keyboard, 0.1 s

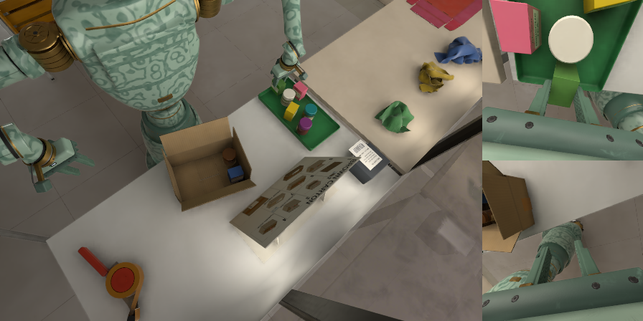R -426 723 277, 23 97 13, -84 26 -47, 40. L 212 924 776, -7 99 11, -83 0 -56, 37. Base. Camera 1765, 4 92 39, 100 -5 0

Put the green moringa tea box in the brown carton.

L> r20 x1
